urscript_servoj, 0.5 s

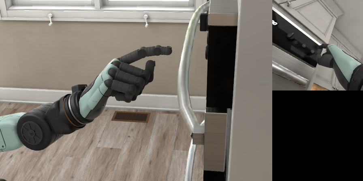R joints -41 -34 -81 75 -49 -13 15, 264 -561 1494, 69 -71 -13, 9 -9 99, 0, tips 33 78 94, 28 110 121, 6 40 64, -10 37 59, -22 38 55. Camera -119 -1076 1843, 48 74 -48, 82 -56 -5
servoj([-0.7238, -0.5858, -1.4098, 1.3152, -0.8543, -0.2190, 0.2696])
rq_move(255)
set_thumb([0.033, 0.078, 0.094])
set_index([0.028, 0.110, 0.121])
set_middle([0.006, 0.040, 0.064])
set_ring([-0.010, 0.037, 0.059])
set_little([-0.022, 0.038, 0.055])

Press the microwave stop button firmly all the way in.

servoj([-0.4294, -0.6495, -1.1286, 1.4723, -0.8590, -0.1700, 0.2566])
set_index([0.029, 0.110, 0.122])
set_middle([0.005, 0.040, 0.065])
set_little([-0.022, 0.037, 0.055])
